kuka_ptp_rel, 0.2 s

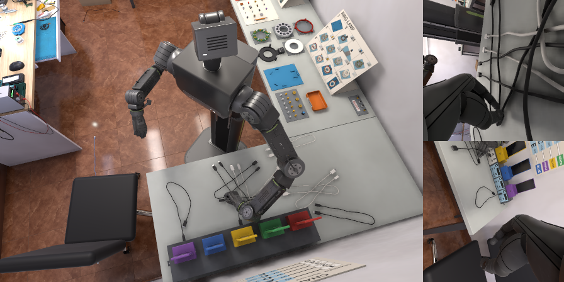R joints -32 31 13 138 49 -64 -60, 338 -253 968, 39 -18 -90, 43 90 0, 15, tips 13 20 104, 13 59 105, 5 36 62, -9 33 55, -18 33 50. L joints 2 52 -32 77 106 -72 -166, 329 291 800, 38 -45 -81, 76 65 0, 0, tips 13 -32 103, 14 -46 104, 5 -37 62, -8 -34 55, -18 -32 50. Torso joints 858. Base. Camera 532 347 2103, -30 -23 -93, -58 81 -1

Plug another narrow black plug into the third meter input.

R: GRIP(15.4)
L: PTP_REL {A1 0.33, A2 -0.67, A3 -0.16, A4 -1.16, A5 -0.26, A6 -0.14, A7 -0.65}
L: SET_thumb({thumb_x 1.5, thumb_y -15.6, thumb_z -6.3})
L: SET_index({index_x 2.8, index_y 15.0, index_z -6.3})
L: SET_middle({middle_x 0.0, middle_y -0.8, middle_z -2.5})
L: SET_ring({ring_x 0.0, ring_y 0.0, ring_z -3.3})
L: SET_little({little_x 0.8, little_y -1.0, little_z -2.1})
